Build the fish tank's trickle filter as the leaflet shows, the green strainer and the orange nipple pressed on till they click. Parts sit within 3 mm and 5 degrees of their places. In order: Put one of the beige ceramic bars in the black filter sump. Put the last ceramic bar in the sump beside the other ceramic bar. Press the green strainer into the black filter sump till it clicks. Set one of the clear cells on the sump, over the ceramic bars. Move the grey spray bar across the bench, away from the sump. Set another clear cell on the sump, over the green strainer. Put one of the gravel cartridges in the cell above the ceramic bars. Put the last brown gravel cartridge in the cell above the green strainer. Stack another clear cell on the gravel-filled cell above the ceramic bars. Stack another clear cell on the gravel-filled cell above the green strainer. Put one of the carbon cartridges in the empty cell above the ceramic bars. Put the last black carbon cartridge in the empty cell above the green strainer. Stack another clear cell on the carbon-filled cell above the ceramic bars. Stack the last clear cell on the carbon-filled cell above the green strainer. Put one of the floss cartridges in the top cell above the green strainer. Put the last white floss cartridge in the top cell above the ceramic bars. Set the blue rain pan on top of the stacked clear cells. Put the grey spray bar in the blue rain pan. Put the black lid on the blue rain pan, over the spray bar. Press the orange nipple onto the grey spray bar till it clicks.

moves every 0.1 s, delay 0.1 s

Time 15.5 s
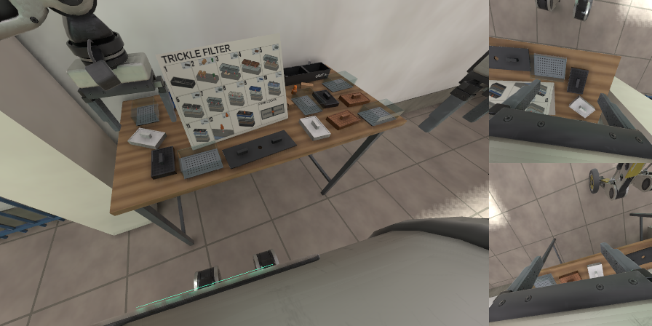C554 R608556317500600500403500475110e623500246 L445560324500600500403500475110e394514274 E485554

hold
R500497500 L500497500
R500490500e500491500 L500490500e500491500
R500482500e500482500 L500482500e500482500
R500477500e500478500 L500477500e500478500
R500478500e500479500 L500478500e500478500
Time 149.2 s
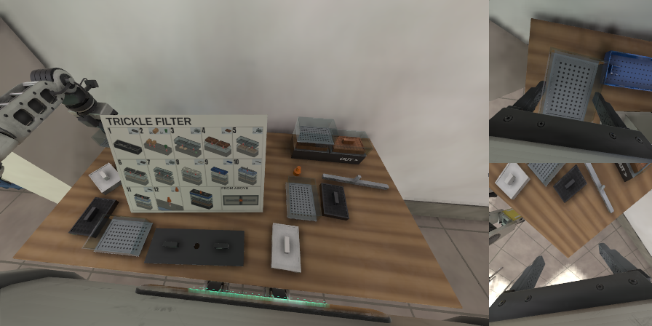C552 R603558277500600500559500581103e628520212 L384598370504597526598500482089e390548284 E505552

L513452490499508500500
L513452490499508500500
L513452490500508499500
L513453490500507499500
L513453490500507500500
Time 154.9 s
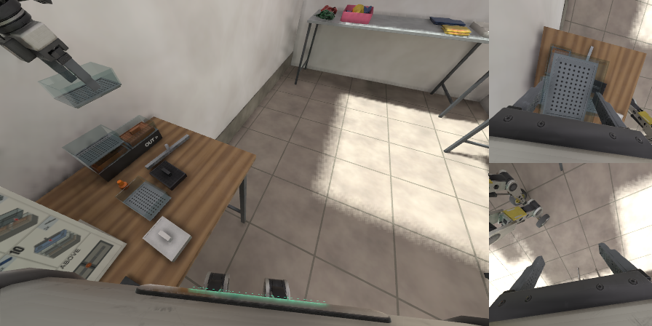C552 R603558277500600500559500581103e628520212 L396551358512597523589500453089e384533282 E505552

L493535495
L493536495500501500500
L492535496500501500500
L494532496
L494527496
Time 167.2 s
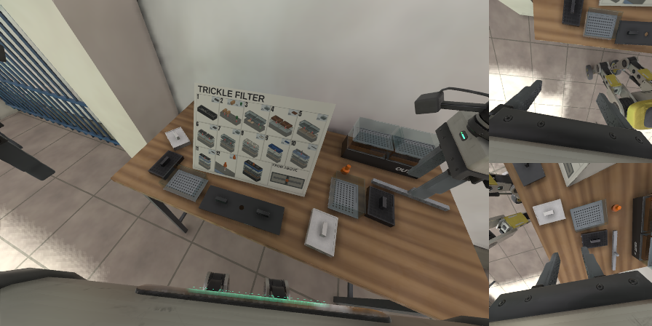C552 R584567291500600500544500590041e630528237 L408553295500600500587500451104e371529241 E505552

B497500580
B497500577
B498500575
B498500573
B498500571
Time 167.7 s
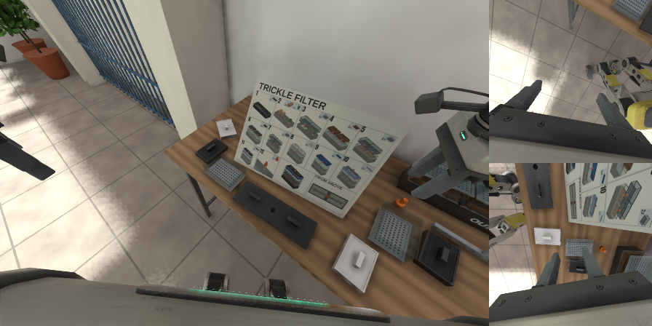C552 R584567291500600500544500590041e630528237 L408553295500600500587500451104e371529241 E505552

B498500568
B498499565
B498499562
B498500558
B499500554
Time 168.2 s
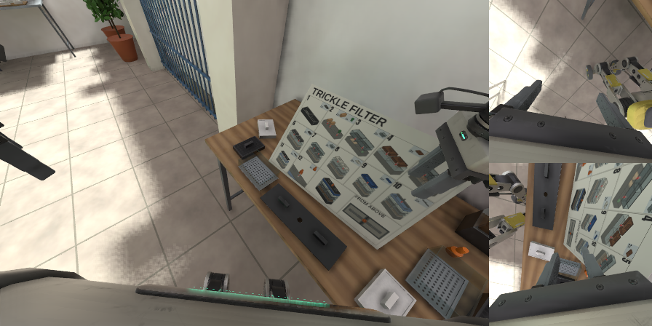C552 R584567291500600500544500590041e630528237 L408553295500600500587500451104e371529241 E505552

L500500501 B499500551
B499500547
B499500543
R500500499 B499500538
B499500534
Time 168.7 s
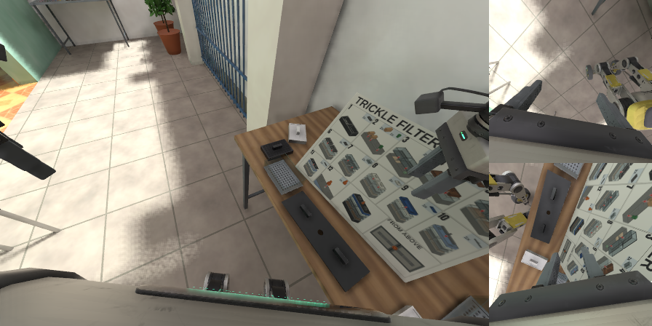C552 R584567291500600500544500590041e630528237 L408553296500600500587500451104e371529242 E505552

B499500530
B499500526
B499500521
B499500516
R501500499 L501500501 B500500511
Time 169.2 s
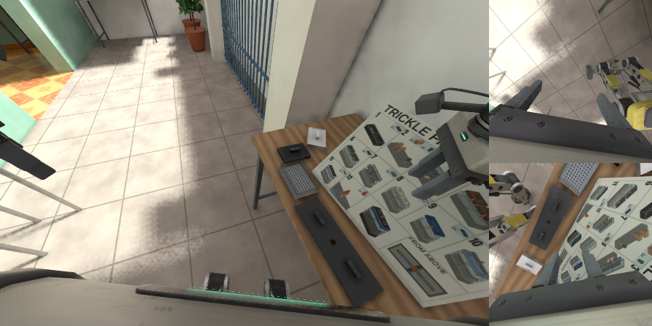C552 R584567290500600500544500590041e630528237 L408553296500600500587500451104e371529242 E505552

B500500506
hold
hold
R498503504500499500500
R496506509500497500500
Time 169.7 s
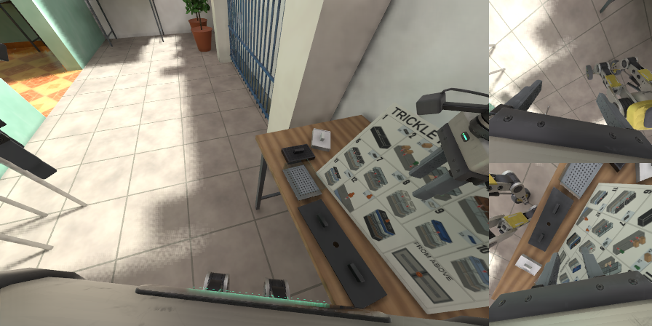C552 R584567290500600500544500590041e630528236 L408553296500600500587500451104e371529242 E505552

R492511518500495500500
R489516526500493500500
R485521533500490500500
R483523538500489500500
R483524540500489500500
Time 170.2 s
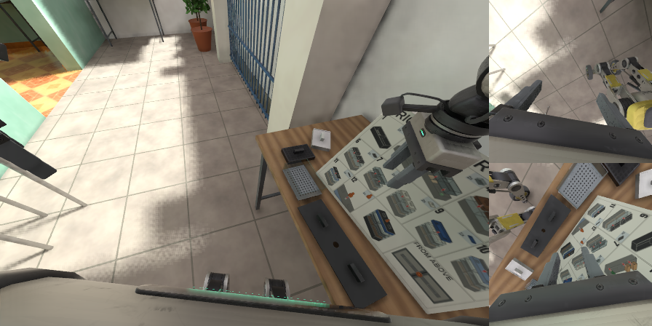C552 R580574301500600499533500594041e627533249 L408553296500600500587500451104e371528242 E505552

R483524540501489500500
R483524540501488500500
R483524540501488500500
R482524540501489500500
R483524540501489500500
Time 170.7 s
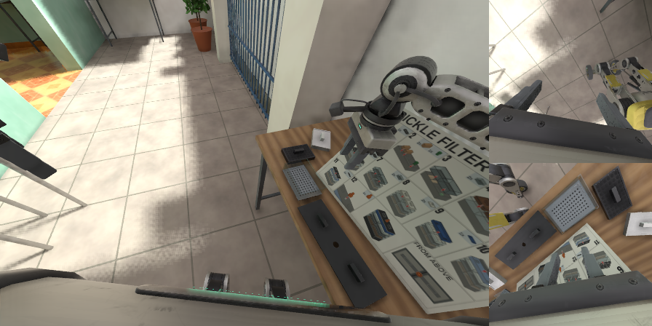C552 R570588323500600499512501599041e617542269 L408553296500600500587500451104e371528242 E505552

R483523541501489500500
R483523541501489500500
R483523541501488500500
R483523539501489500500
R485521535501490500500
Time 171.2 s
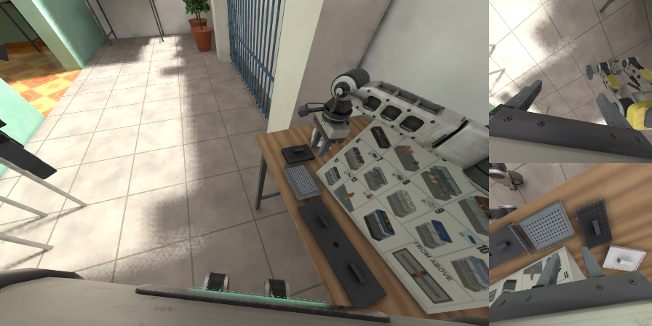C552 R561601345500600499491501600041e600547285 L408553296500600500587500451104e371528242 E505552

R488518530501491500500
R492512521501494500500
R496506513501497500500
R499502506
R499501502
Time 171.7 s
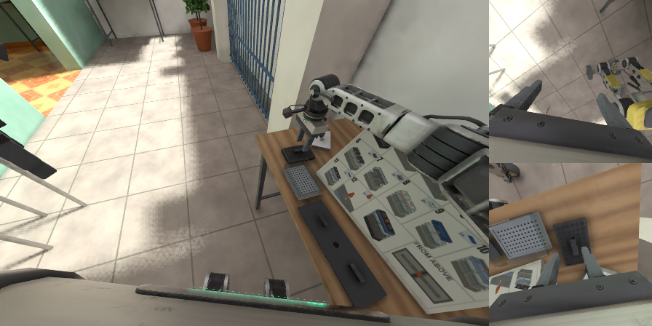C552 R555609358500600499477501597041e585548294 L408553296500600500587500451104e371528242 E505552

hold
R500500501
hold
hold
hold
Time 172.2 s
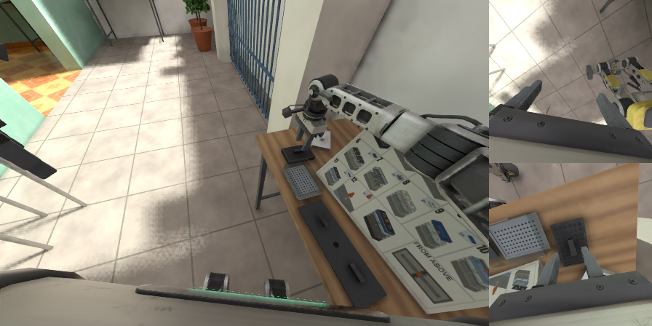C552 R555610359500600500477500597041e585548294 L408553296500600500587500451104e371528242 E505552

R501507501
R502515502
R502521502
R502522502
R501517501
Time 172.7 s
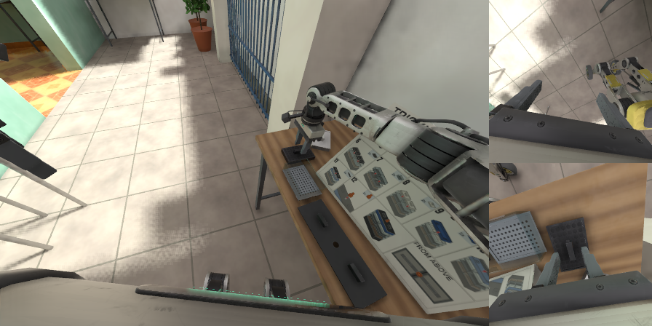C552 R556616360500600500478500597041e583550294 L408553296500600500587500451104e371529242 E505552

R500510500
R500505500
R500503500
hold
R500501500
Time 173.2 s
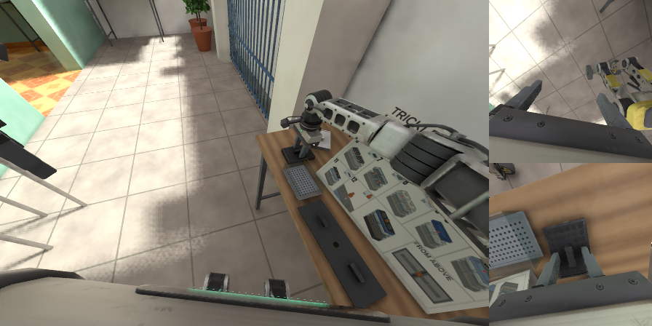C552 R556621360500600500478500597041e581553294 L408553296500600500587500451104e371529242 E505552

hold
R500500500
R500500500500500500460
R500500500500500500460
R500500500500500500476
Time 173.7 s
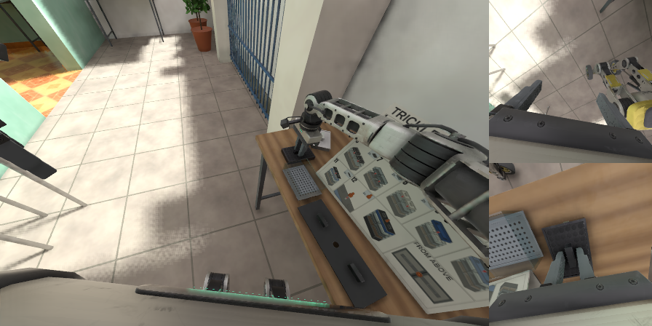C552 R556621360500600500478500597011e581553294 L408553296500600500587500451104e371529242 E505552

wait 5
R500495500
R500489500
R500477500
R501465499
R504456498500501500500
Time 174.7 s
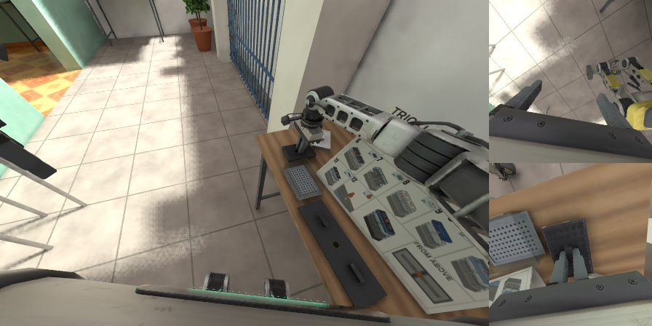C552 R556616360500600500478500597011e583551294 L408553296500600500587500451104e371528242 E505552

R508452498500502500500
R513450497500504500500
R517451495499505500500
R519452494499506500500
R520452494500506501500
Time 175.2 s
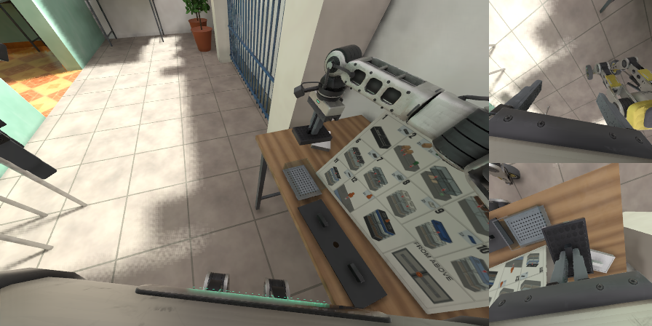C552 R561590358500600500483500599011e591540293 L408553296500600500587500451104e371529242 E505552

R521453494500506500500
R522453494500506500500
R522453494499507500500e511472495
R524454494500507500500e511463493
R524459493500507500500e511465490
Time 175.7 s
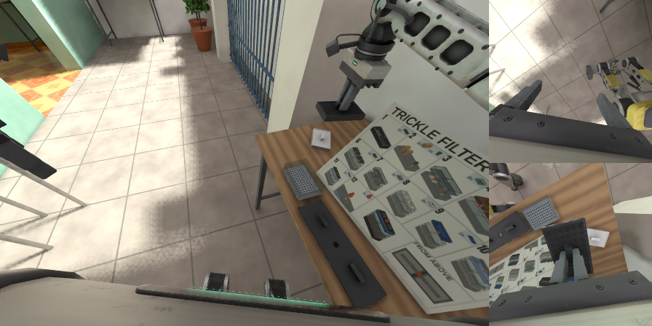C552 R573564355500600500495500600011e599527290 L408553296500600500587500451104e371529242 E505552

R523467493500507500500e508475492
R517478495500505500500e505484495
R511488497500503500500e504490495
R506496499
hold
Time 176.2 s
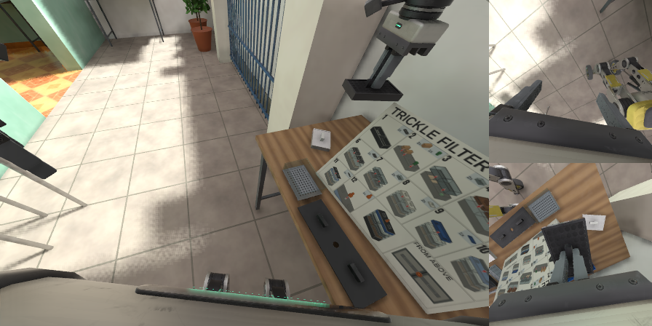C552 R583549352500600500505500600011e603515286 L408553296500600500587500451104e371528242 E505552

R500500500
hold
hold
B500500494
B500500484
B500500472
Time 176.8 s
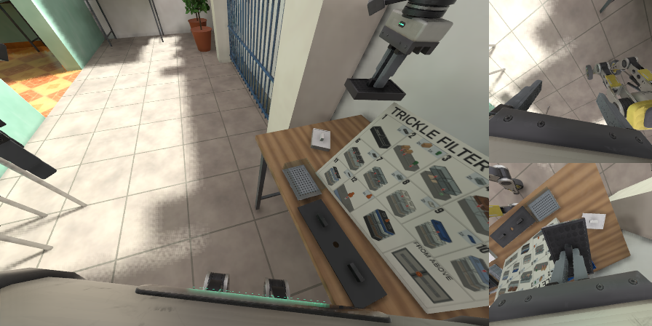C552 R584548352500600500505500600011e603514285 L408553296500600500587500451104e371528242 E505552

R501500500 B501500461
L501500501 B501500451
R501500500 B501500442
R501500499 B501500435
B501500429
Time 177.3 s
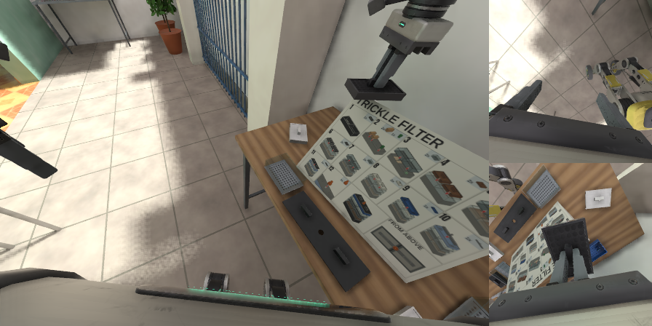C552 R584548352500600500505500600011e603514285 L408553296500600500587500451104e371528242 E505552

B501500425
B501500423
B501500423
B501500425
B501500428
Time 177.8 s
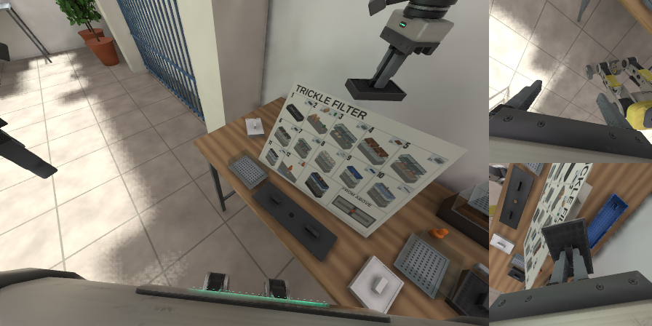C552 R584548351500600500505500600011e603515285 L408553296500600500587500451104e371528242 E505552

L500500500 B501500433
B501500440
B501500449
B501500458
R499499500 B500500469
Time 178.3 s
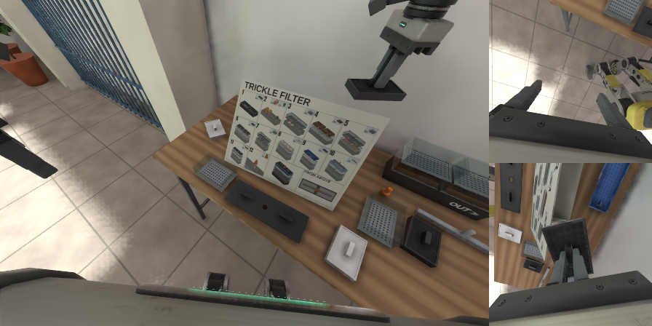C552 R584548352500600500505500600011e603515285 L408553296500600500587500451104e371528242 E505552

L499500499 B500500480
R499499500 B501500491
R498500501 B509500491
B522499482
R501501502 B533499472
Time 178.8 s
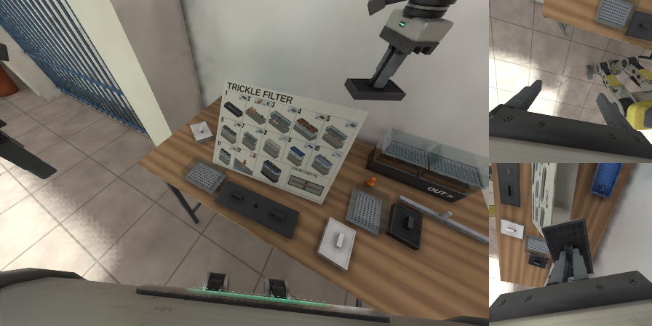C552 R584548352500600500505500600011e603515286 L408553296500600500587500451104e371529243 E505552

R503502502 B535499471
B526500479
R498498499 B511500491
R498498498
hold
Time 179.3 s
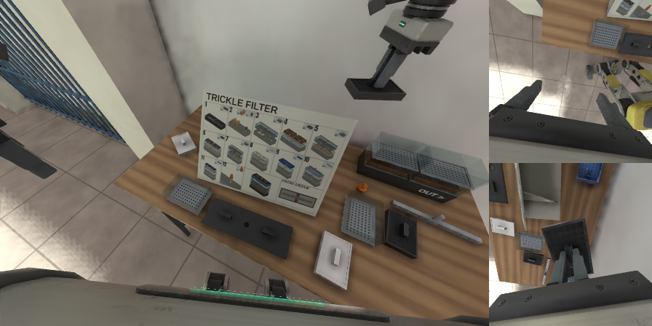C553 R584549352500600500505500600011e603514285 L408553296500600500587500451104e370528241 E505552

hold
hold
hold
hold
R504503498500501500500
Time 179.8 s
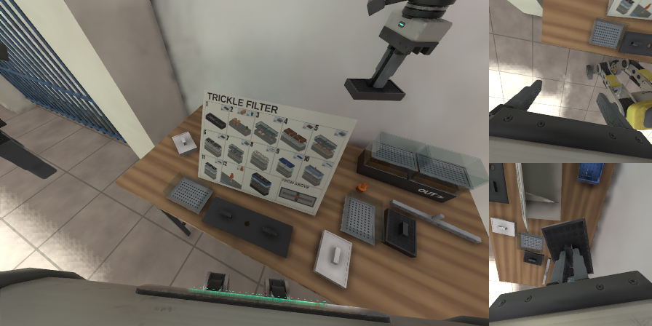C552 R584548352500600500505500600011e603514285 L408553296500600500587500451104e371528242 E505552

R510507496500503500500
R519514492500505500500
R527520488500508500500
R534525485500510500500
R538528484500510500500
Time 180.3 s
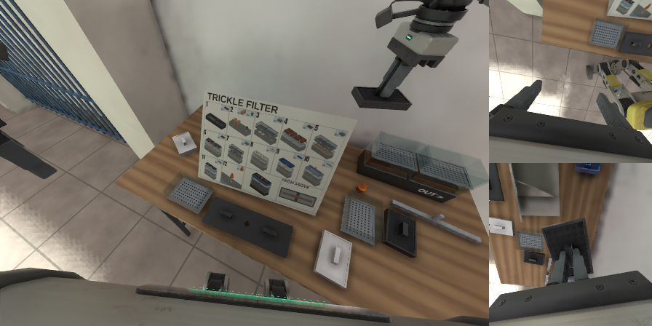C552 R591554348500600500513500599011e609518281 L408553296500600500587500451104e371528242 E505552

R539529484500511500500
R538528484500511500500
R538528484500511500500
R538528484500511500500
R535525485500510500500
